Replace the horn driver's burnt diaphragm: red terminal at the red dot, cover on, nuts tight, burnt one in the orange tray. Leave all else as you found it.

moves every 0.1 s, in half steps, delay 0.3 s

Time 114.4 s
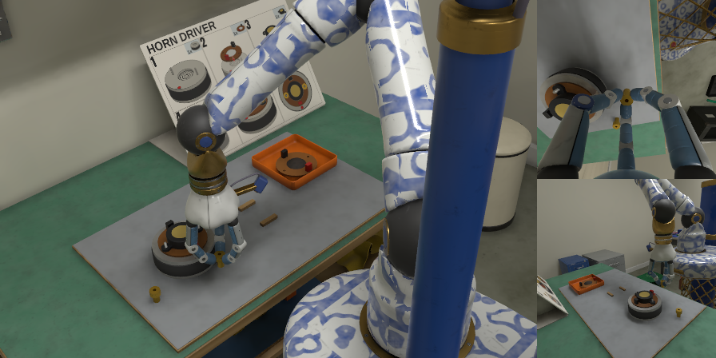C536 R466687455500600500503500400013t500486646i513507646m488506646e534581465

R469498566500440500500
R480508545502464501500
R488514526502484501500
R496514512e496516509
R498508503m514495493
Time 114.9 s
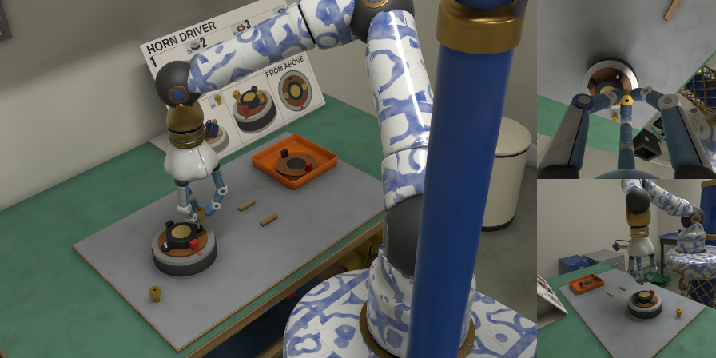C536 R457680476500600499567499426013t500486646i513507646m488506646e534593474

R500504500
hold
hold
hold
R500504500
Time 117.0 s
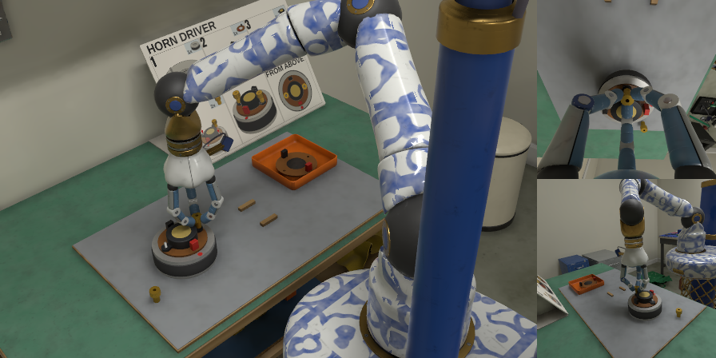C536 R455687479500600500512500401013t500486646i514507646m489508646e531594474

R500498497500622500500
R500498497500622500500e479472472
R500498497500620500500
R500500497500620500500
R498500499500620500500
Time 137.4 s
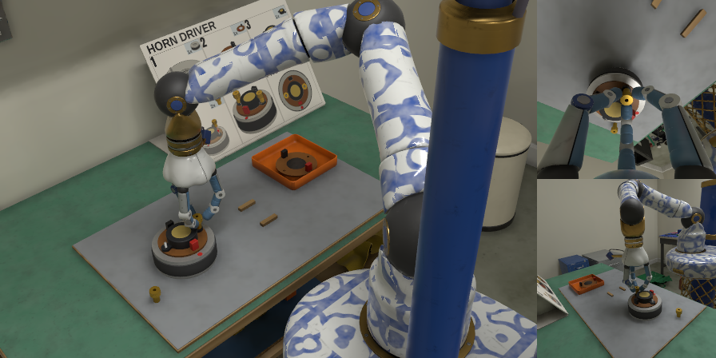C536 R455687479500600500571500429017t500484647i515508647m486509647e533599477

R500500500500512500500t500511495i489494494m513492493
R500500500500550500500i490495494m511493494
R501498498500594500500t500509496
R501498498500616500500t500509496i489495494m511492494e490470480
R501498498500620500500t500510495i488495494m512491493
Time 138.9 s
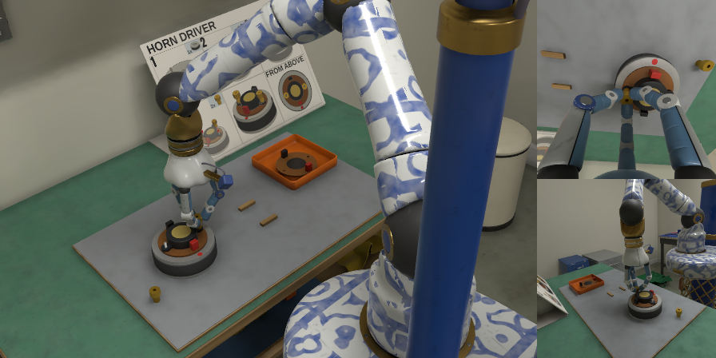C536 R456687479500600500402500479012t500486647i513506646m488508647e524582464

R499498502500618500500e479484472
R499498502500620500500
R500498500502620501500
R500498500501618498500e479486475
R500498500500618500500
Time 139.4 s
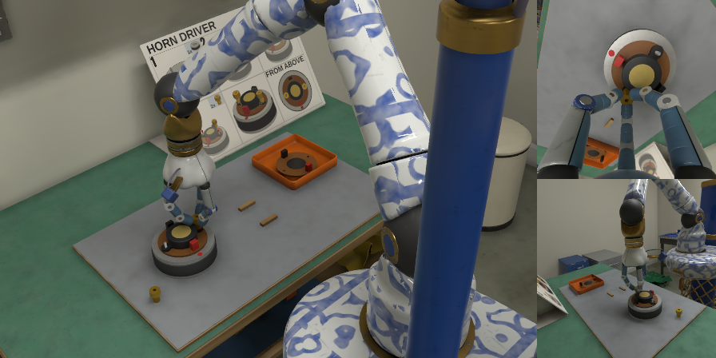C536 R456687479500600500437500578012t500486647i513506646m487508647e517577456

R500498500500620500500
R500498500501620498500
R500498500501618498500
R500498500500618500500m513489491e482494477
R501498498500620500500
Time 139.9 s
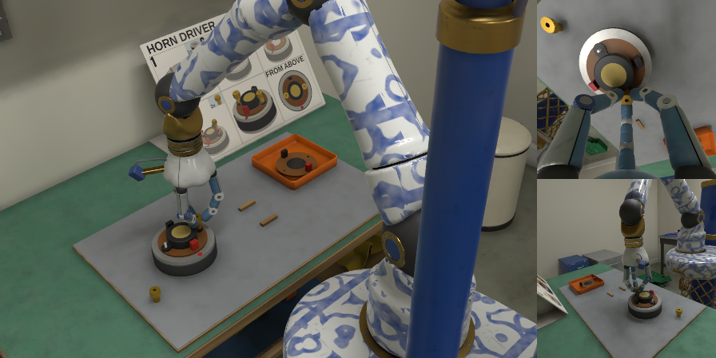C536 R455687479500600500541500591013t500487647i513507646m487508647e511573449

R501498498501620498500
R501498498501612498500
R501498498500570500500
R501498498500526500500
hold
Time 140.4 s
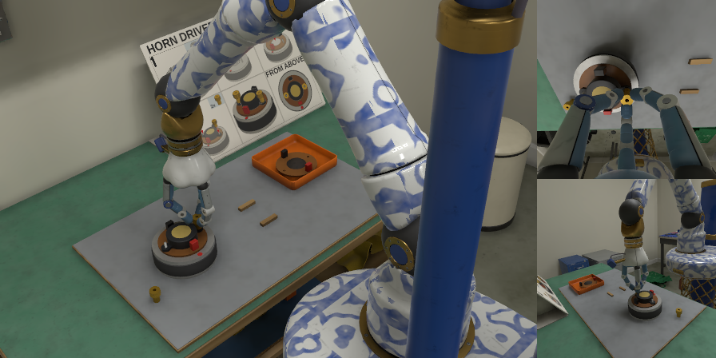C536 R455687480500600500600500504012t500487647i513507646m487508647e505572442

hold
Rt500509496i489497494m510492494
R500498497500488500500t500503498i496499498m504497498
R500498497500448500500t500499500i501500500m499500500e514500515
R501498498500406500500t500499500i501500500m499501500
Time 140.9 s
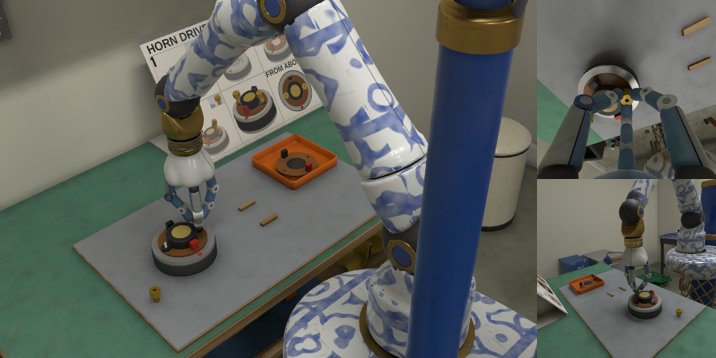C536 R455687480500600500596500473013t500487647i513507646m487508647e504572440

R501498498500384500500t500498500i501500500m498501500
R500500500500380500500t500498500i502500500m498502500
R500500500500382500500t500495500i504502500m496502500e524508528
R502500501500384500500m497502500
R502500501499382502500i502501500
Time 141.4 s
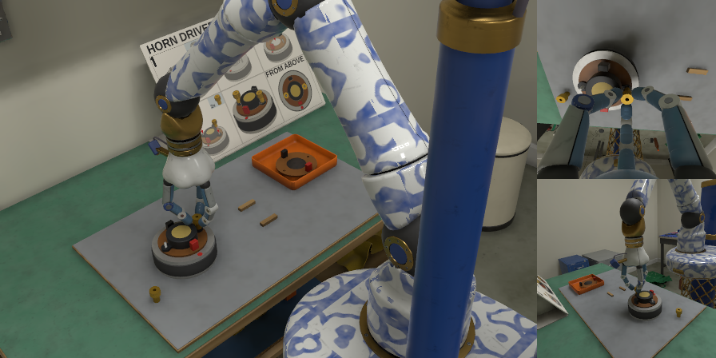C536 R455687479500600500592500540018t500484647i515509647m485509647e507572443

R500500500497382500500
R500500500498384499500e525512531
R500500500500384500500
R502500501500382500500
R500500500500382500500
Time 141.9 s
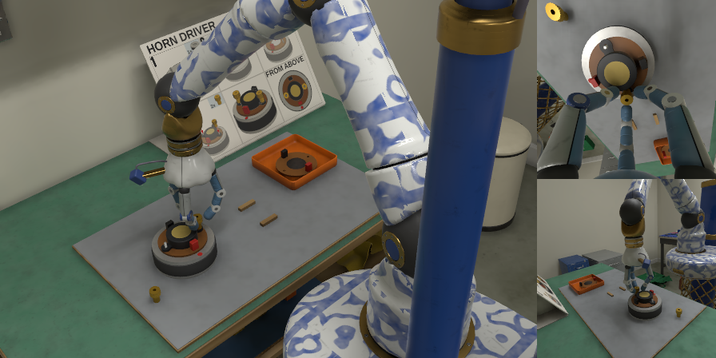C536 R455687479500600500507500600026t500480647i518510647m482511647e513574450

R500500500499384502500m500499500e526518532
R500500500497384500500
R502500501498382499500
R500500500500382500500e523524529
R500500500500384500500
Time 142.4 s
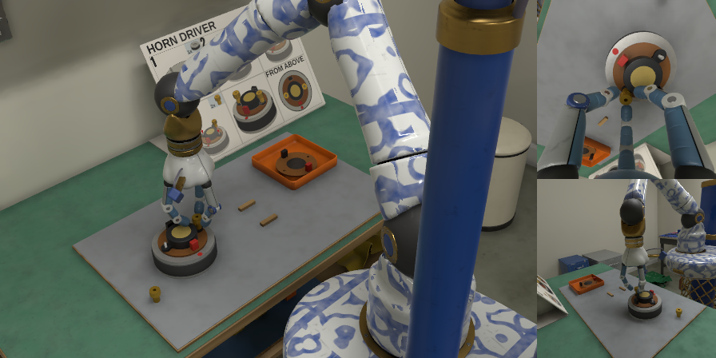C536 R455687479500600500415500553026t500480647i518510647m482510647e519578458

R502500501500384500500
R500500500500382500500e522528531
R500500500500390500500
R500500500500430500500
hold
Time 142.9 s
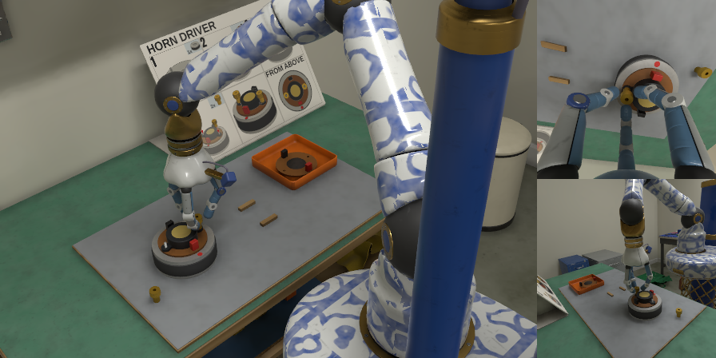C536 R456687479500600500414500450025t500480647i518510647m482510647e525584466

R500498497500496500500
R500500500
hold
hold
hold
R500498500500502500500t500506500i495497500m505498500
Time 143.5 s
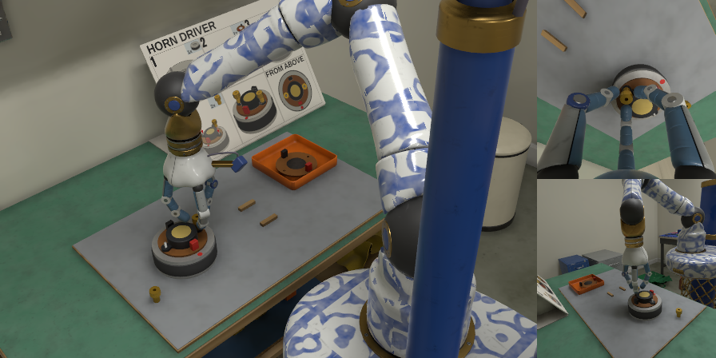C536 R456687479500600500442500419025t500480647i518510647m482510647e528588470

hold
R500500500500504500500t500506499i494497499m505497499
R500500500500504500500t500506499i494497499m505497499
R500500500500504500500t500502499i497499499m502499499
Rt500506497i492496496m507496496
R500500500500502500500t500510495i487493493m512493493
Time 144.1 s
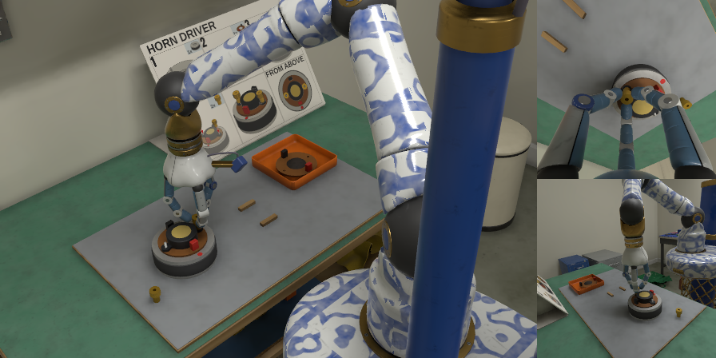C536 R455687479500600500440500420016t500485647i514508647m486508647e527587469

R500500500500512500500t500512494i485492491m514492492
R500498500500550500500
R501498498500592500500e487480481
R501498498500612500500i486492492
R498498499500616500500
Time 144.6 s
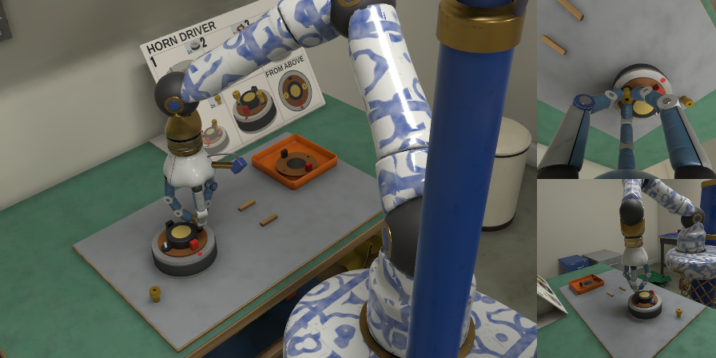C536 R455687480500600500436500423013t500486647i513507647m487507646e527587469

R498498499500616500500
R498498499500618500500e480478473
R498498499500618500500
R498498499500618500500
R498498499500616500500
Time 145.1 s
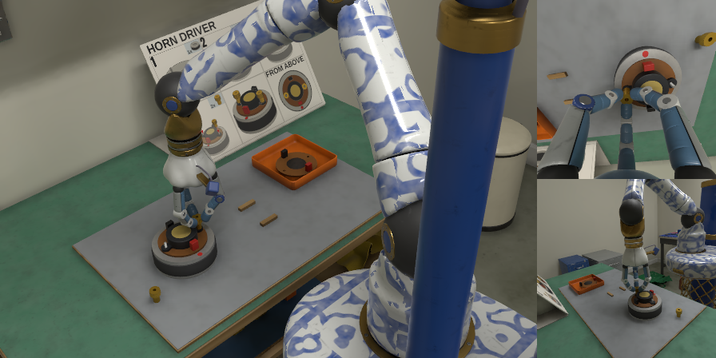C536 R456687480500600500400500508013t500486647i513507647m487507646e522581462

R498498499501616498500e480484473
R498498499503616500500
R498498499502616501500
R498498499500616500500
R500498500500616500500
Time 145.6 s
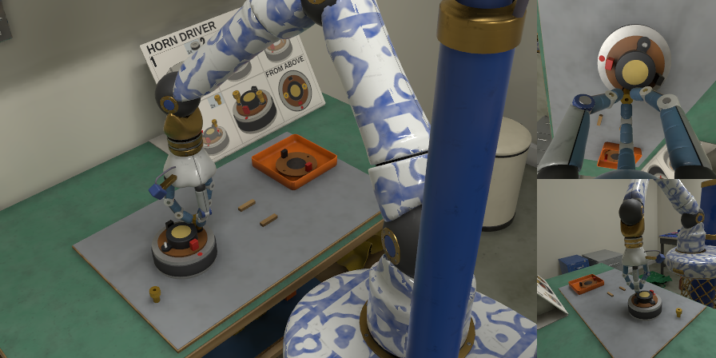C536 R456687479500600500461500592013t500486647i513507647m487507646e516576455

R499498502500616500500e481492476
R500498500500616500500
R500498500501618498500
R498498499501618498500
R500498500500616500500e483496480
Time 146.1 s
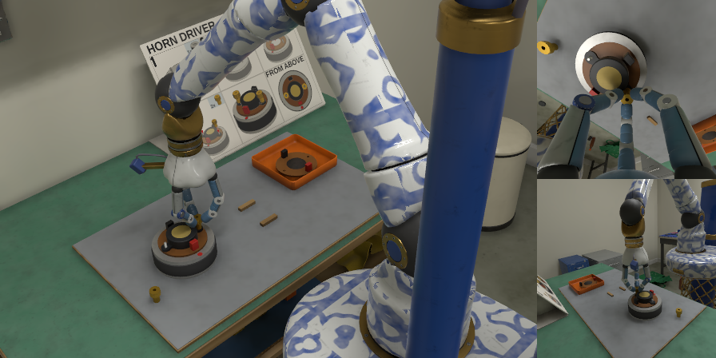C536 R456687479500600500562500579013t500486646i513507647m487508646e510573447

R500498500500608500500i484493492m511491493
R500498500501568498500
R500498500501526498500
R502498501i483495491m509490494
hold
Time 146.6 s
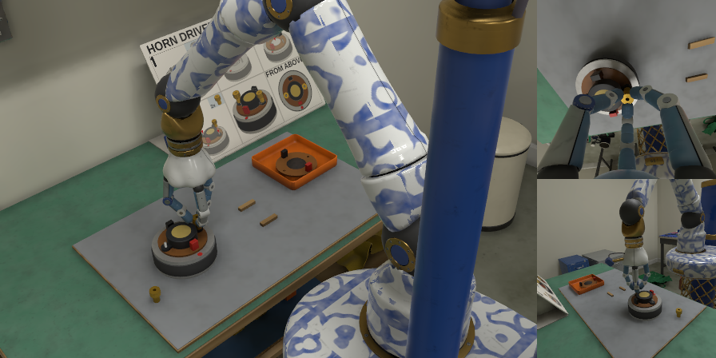C536 R455687479500600500599500484013t500487646i515506647m489508646e505572441

Rt500508496i487496493m507493495
R502498501500498500500t500503499i496499499m503498499
R502496501t500499500i501500500m500501500
R502486501t500499500m499501500
R501476498t500499500i502501500
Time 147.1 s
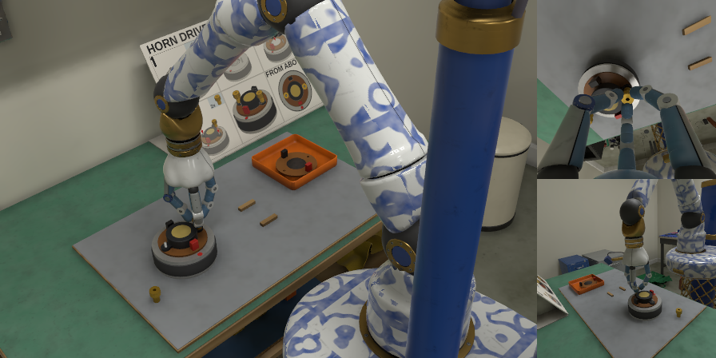C536 R455687479500600500596500473013t500486646i515506647m489508646e504572440

R496470492500492500500t500498499i502501500m499501499
R492474484500476500500t500494500i504504500m495503500
R485482474500442500500i502504500m495502501
R482492464500408500500m496501501
R480498460500388500500e511500508
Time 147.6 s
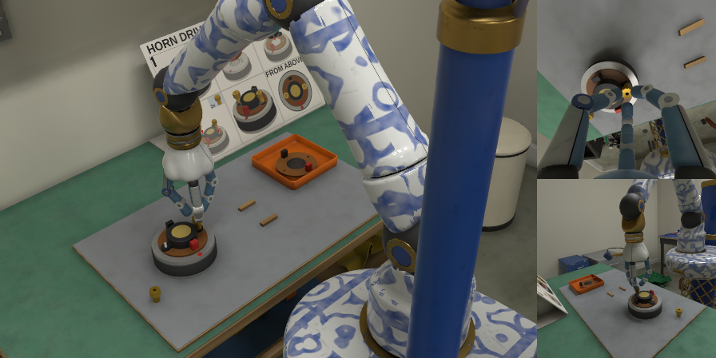C536 R455683479500600500597500476017t500484647i517506647m487509646e505570439

R478500459498384499500m498500500e512502514
R480500460498386499500m499500500
R478500459499386502500
R480500460499384502500
R480500460500384500500
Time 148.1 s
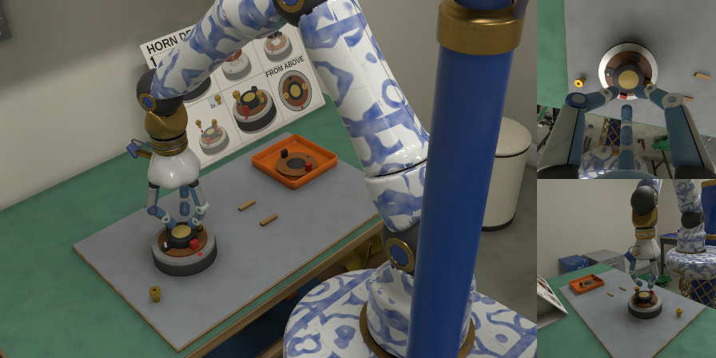C536 R450681470500600501584499554026t500479647i519510647m482511647e508569439

R478502462498386499500e502512521
R478506462498386499500e501516526
R480510463497386500500e497516525
R481514461499384502500e494518525
R482520464500384500500e491524528
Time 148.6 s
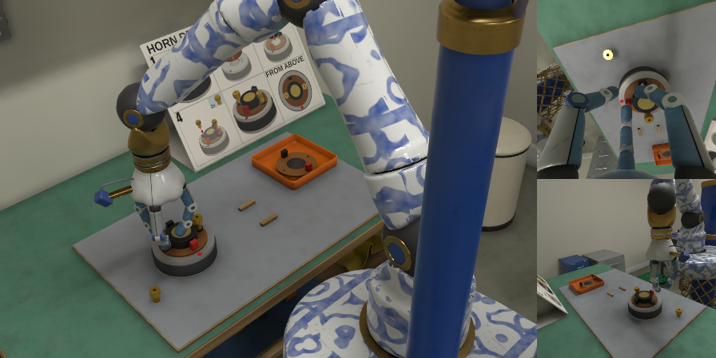C536 R444681459500600501493499600027t500479647i519510647m482511647e508570442

R483526470500386500500
R485530474498388499500
R488534479498396499500
R494534488499426502500
R498528493499460502500
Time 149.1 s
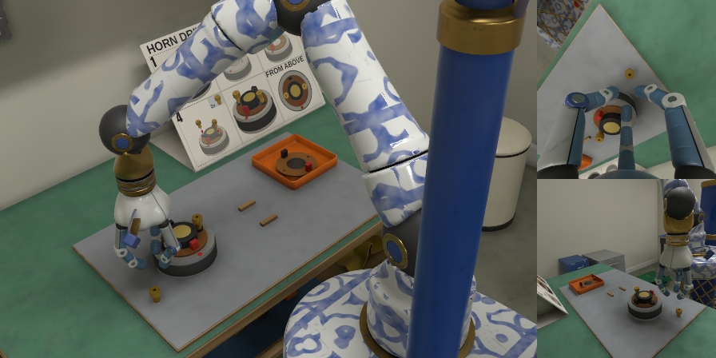C536 R439686450500600501409500542027t500479647i519510647m482511647e506576449

R500518497500484500500
R500510500
R500504500
hold
R500500500
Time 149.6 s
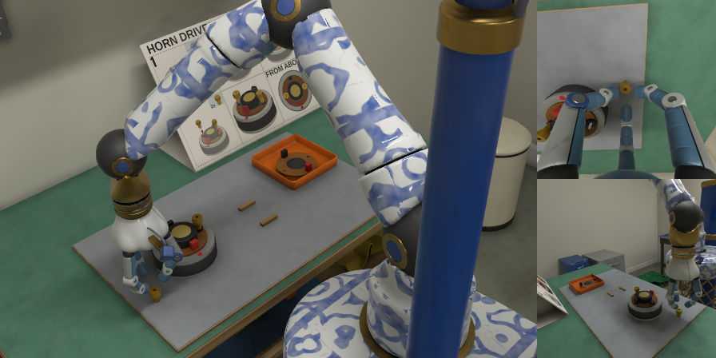C536 R438693446500600500401500486027t500479647i519510647m482511647e503583454

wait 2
R503506500
R504514498
R504522498e496512509
R503526500
R502522501
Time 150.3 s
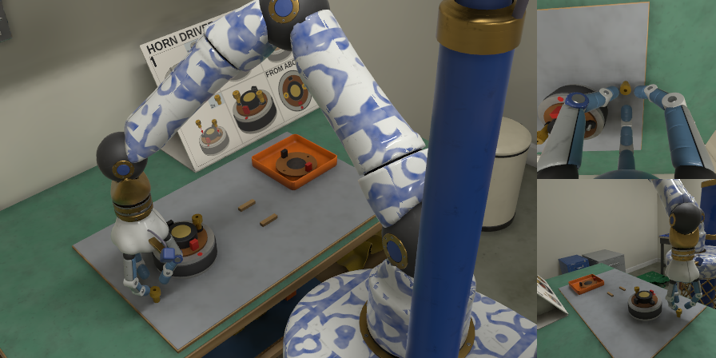C536 R438694446500600500401500486027t500479647i519510647m482511647e503583454

R500516500
R500508500
hold
hold
Rt500503500i496498500m503499500
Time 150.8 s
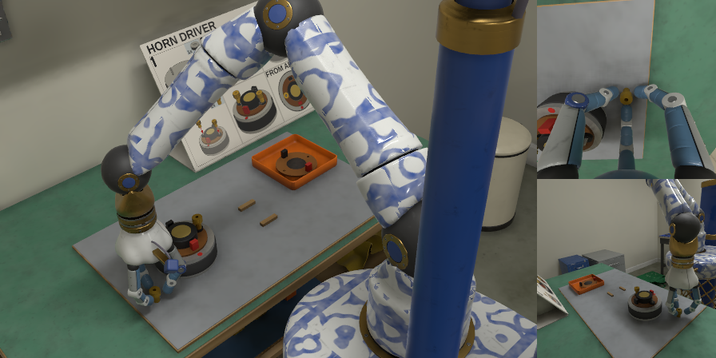C536 R438700446500600500401500486027t500479647i519510647m482511647e501586456

R500500500500498500500t500506500i494497500m504497500
R500500500500496500500m504497500
R500500500500496500500t500506500i494497500m505497500
Rt500506500i494497500m505497500
R500496500500496500500t500503499i496498498m503498499
R500484500500492500500t500506496i491495494m508495495
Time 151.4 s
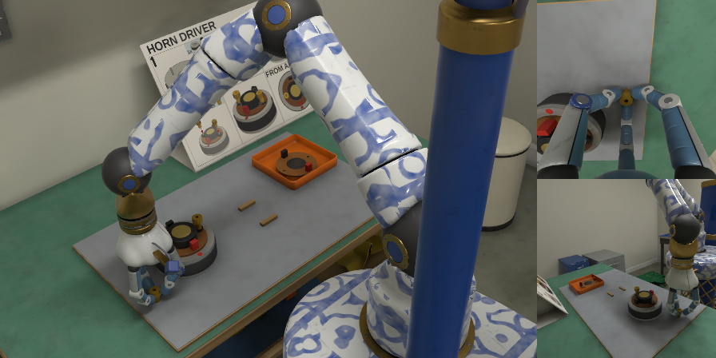C536 R438701446500600500401500484018t500484647i514508647m485509647e501586456

R500472500500480500500t500510494i486492491m514492491
R502458504500442500500t500511494i486491491m515492491
R501450508500404500500m513493492
R503450517500384500500e538510533
R503452522498380499500i487492492m512492493e539518538
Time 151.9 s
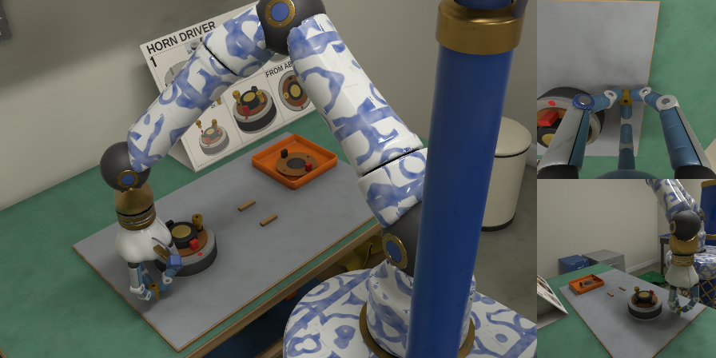C536 R438697446500600500403500476013t500485647i512507647m487507647e502585456

R505458531498380499500e536522539
R507464538500378500500e533526537
R507474545500378500500e530532537
R508482550500380500500e527536535
R508490553500380500500e524540535
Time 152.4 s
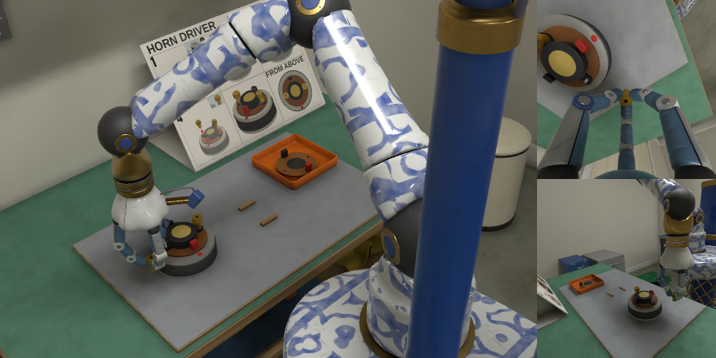C536 R439685451500600500468500405013t500485647i511507646m487507646e512587464

R508496550500386500500i488491492e521542533
R506506539500422500500
R504514525501458498500
R502512511
R500510503500496500500
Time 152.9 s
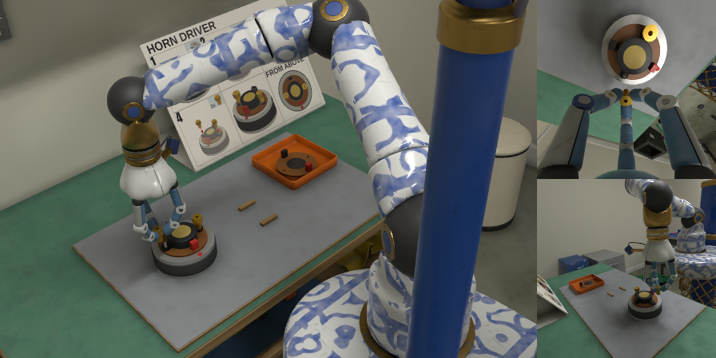C536 R441680464500600499570500428013t500485647i511507646m487507646e519597473

hold
R500502500502500501500
hold
hold
R502502501
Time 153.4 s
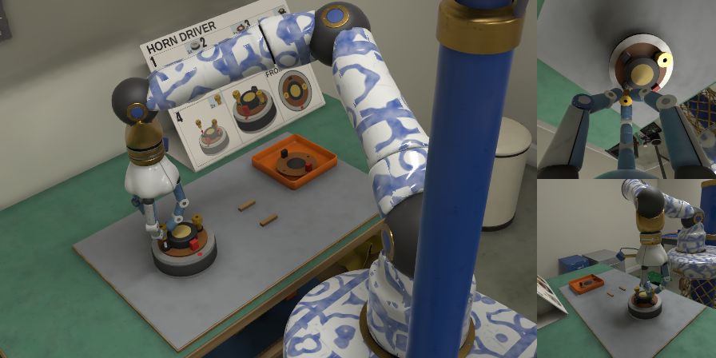C536 R442683467500600499582499443013t500485647i512507646m487507646e520600475

R503506500i489491493m512492493
R501512498
R500514500
R500514500
R500512500
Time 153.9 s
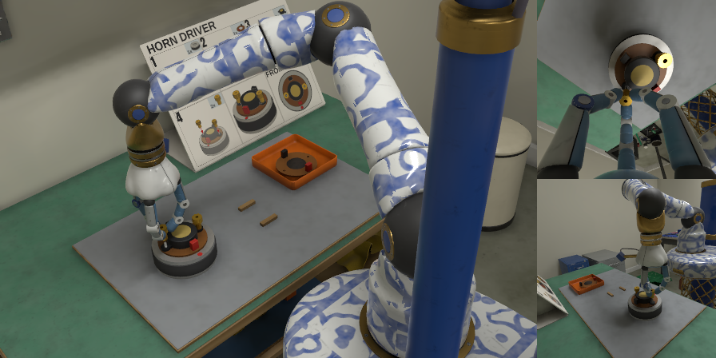C536 R442684467500600500582500443013t500485647i512507646m487507646e520600475

R500508500
Rt500512494m511492493
hold
hold
hold
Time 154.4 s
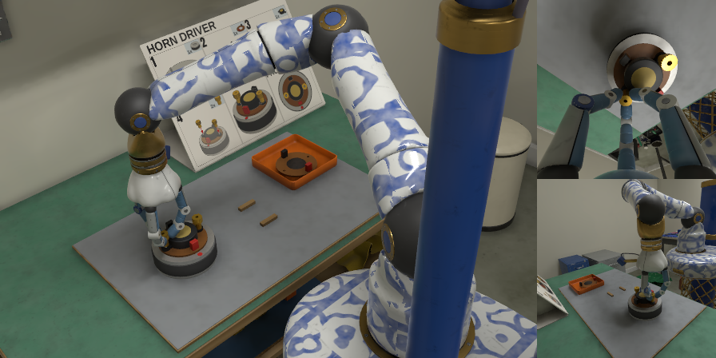C536 R442687467500600500582500443013t500486646i512507646m487508646e519602476

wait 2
R500498500500550500500
R500498500500600500500m512490493e494480488
R500500500500620500500
R499500502500620500500
R499498502500620500500
R499498502500622500500e489470477
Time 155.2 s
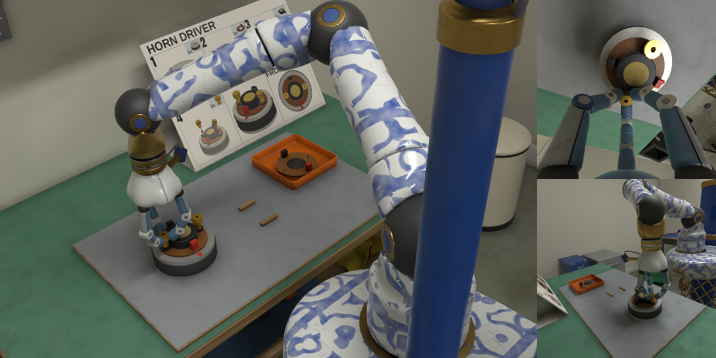C536 R442687467500600500548500412013t500486646i512507646m487508646e519599474

R499500502500622500500
R500500500500622500500
R502498501500622500500e487470473
R502498501500620500500i487492492m510490493
R502500501500620500500
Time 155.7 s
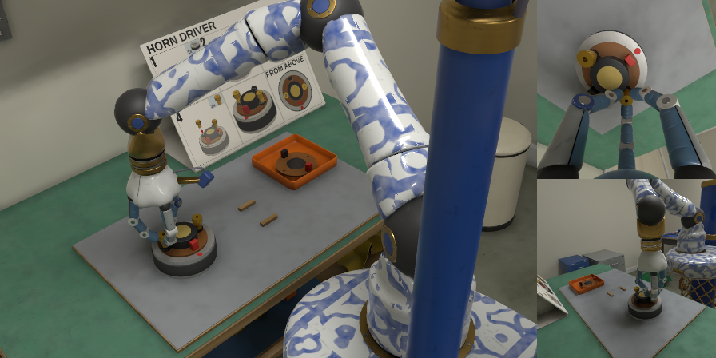C536 R442687467500600500443500418013t500486646i513506647m488508646e516591468

R500500500500622500500e484476468
R500498500500622500500
R502498501501620498500
R502498501501620498500e483480470
R500498500500620500500
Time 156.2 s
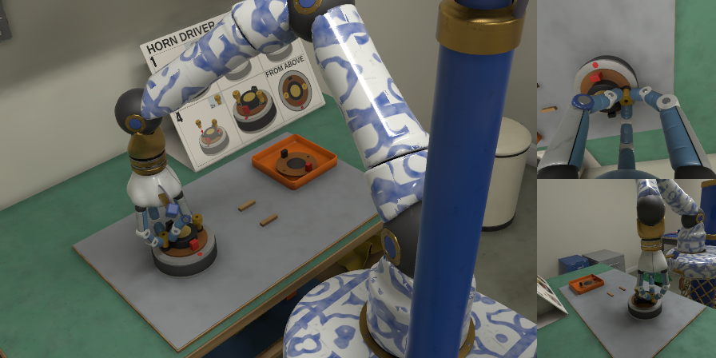C536 R442687467500600500401500516013t500486646i513506646m487508646e512583460

R500498500502620501500
R500498500502620501500
R501498498500620500500e484486471
R501498498500620500500
R500498500500620500500
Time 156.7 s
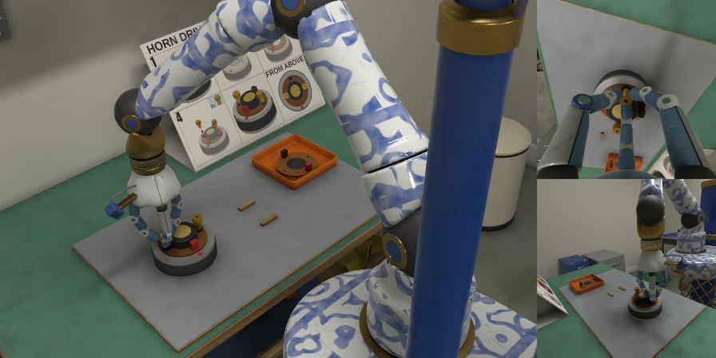C536 R442687467500600500470500595013t500485646i513506646m487507646e507578452

R501498498500620500500i487492493m510489493
R501498498500622500500e483492473
R501498498501622498500
R498498499501620498500
R498498499500612500500
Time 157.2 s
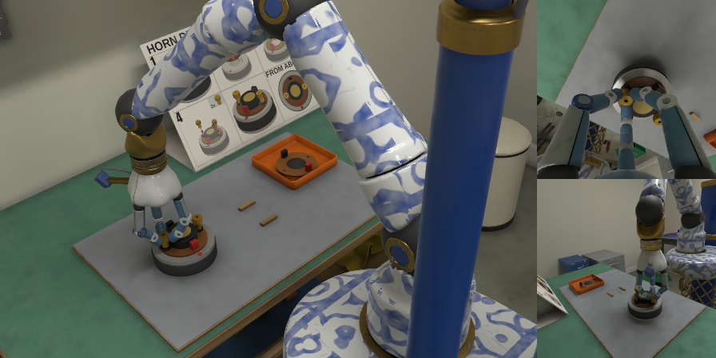C536 R442687467500600500572500569013t500486646i513507646m487507646e502575443

R498498499500570500500
hold
hold
R498498499500500500500
hold
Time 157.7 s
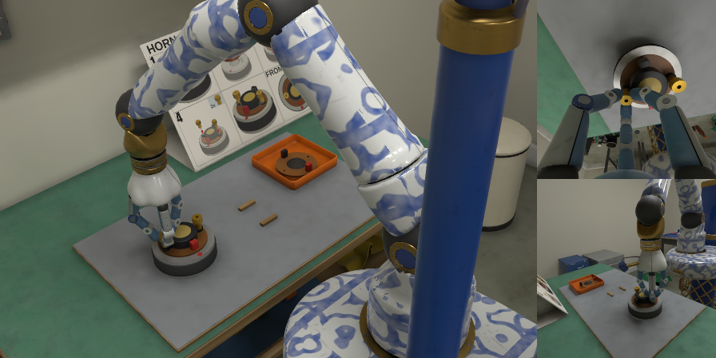C536 R442687467500600500599500489013t500486646i513507647m487507646e498573437

hold
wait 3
R498498499500496500500t500510495i489492494m509492495
R498498499500486500500t500504498i495497498m504496498
R498498499500446500500t500499500i501500500m499500500e513502517
R500498497500404500500i501500500m499500500
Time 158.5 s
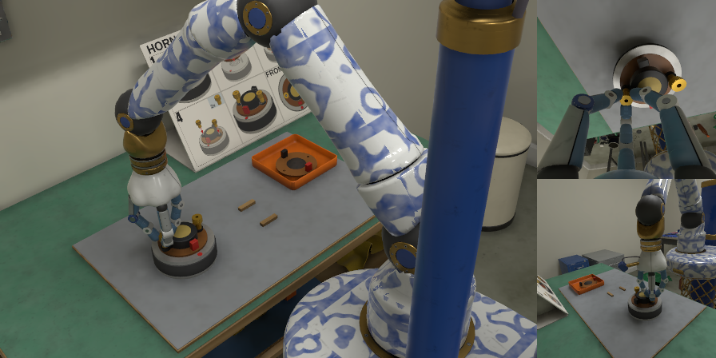C536 R442687467500600500599500488013t500486646i513507647m487507646e497574436

R500498500500382500500t500498500i501500500m498501500
R500500500500378500500t500498500i501500499
R502500501499380502500t500496500i503501499m497502500e521508535
R500500500499380502500t500497500i503501499
R500500500500380500500
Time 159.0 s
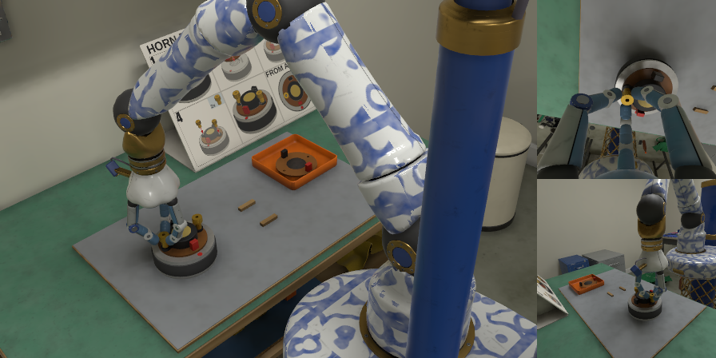C536 R442687467501600500583499555018t500484647i515508648m485508647e500574440

R500500500500380500500i501501500
R502500501498380499500m500501500e521514535
R502500501498380499500
R500500500499380502500t500499500
R500500500499380502500e521520535
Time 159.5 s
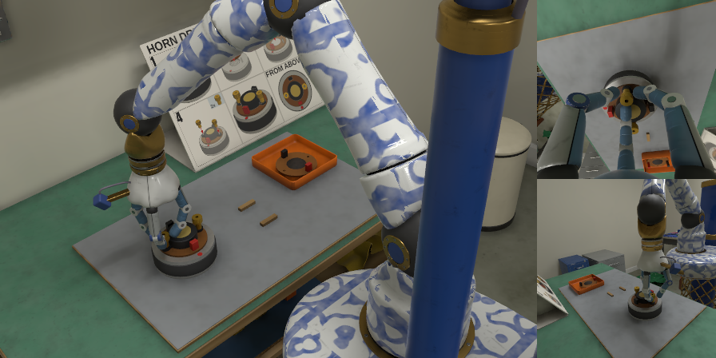C536 R442687467500600501488499599024t500480647i517510646m482509647e505576448

R500500500500380500500
R500500500500380500500
R500500500500380500500e518526533
R502500501500380500500
R500500500498380499500
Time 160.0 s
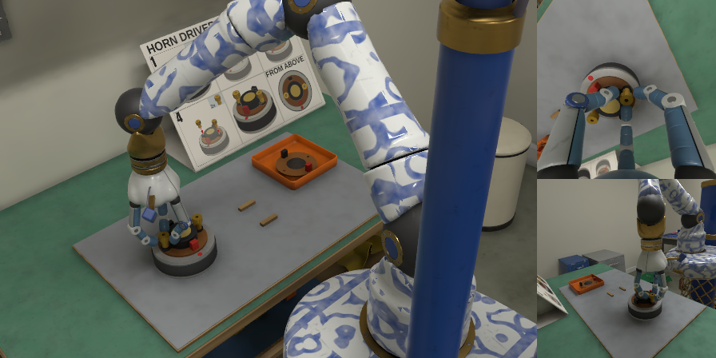C536 R442687467500600500406500533024t500479647i517510646m483510647e510581457

R500500500500380500500e513530532
R500500500500380500500
R502500501500382500500
R500500500500380500500e513534527
R500500500500380500500
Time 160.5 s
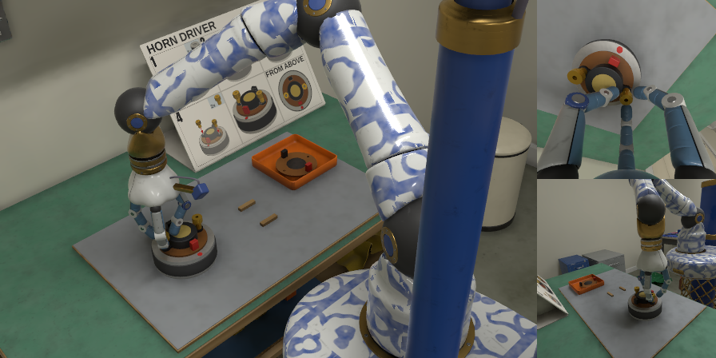C536 R442687467500600500428500430024t500479647i517510646m483510647e515588466

R500500500500380500500
R498500499500380500500e509532522
R500500500500380500500
R502500501500388500500
R501500498500430500500e502520511
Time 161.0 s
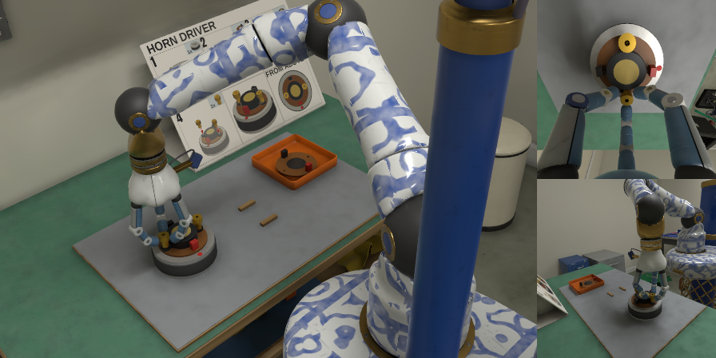C536 R442687467500600500531500405024t500479647i517510646m483510647e518596472

R500500500500474500500
hold
hold
hold
hold
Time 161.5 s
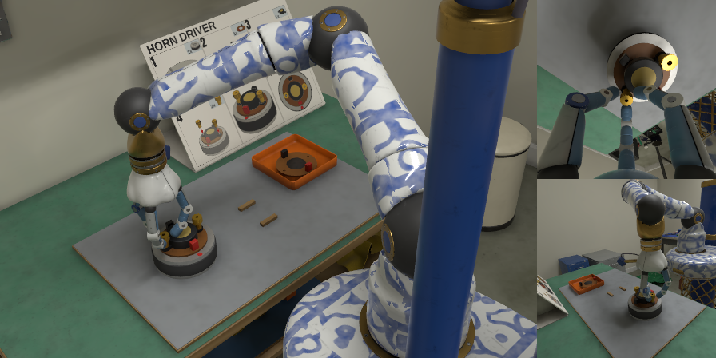C536 R442687467500600500582500443025t500479647i517510646m483510647e519602476

hold
Rt500502500i498499500m502499500
R501500498500502500500t500505500i496498500m504498500
R501500498500504500500
R500500500500504500500t500505500i496498500m504497500
Rt500505500i496498500m504497500
R500498500500502500500t500500499i498499500m501500500
R500498500500504500500t500504498i495497497m506497497
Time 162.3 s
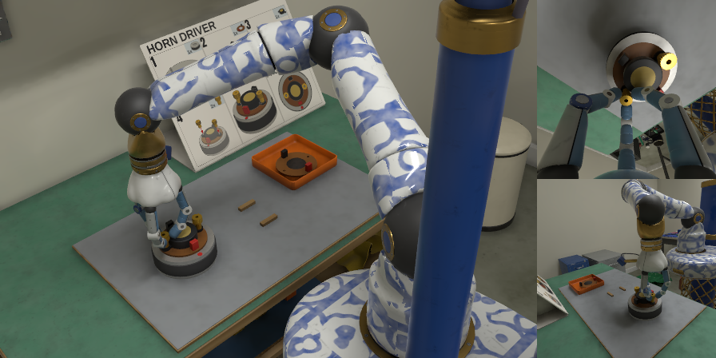C536 R442687467500600500581500441017t500484647i514508647m486508647e519602476

R500500500500512500500t500508496i490494494m511493494
R500500500500552500500t500511495i486492492m515491491
R500500500500594500500e495476486
R500498500502614501500
R500498500500618500500i486494492m513491492e491470481
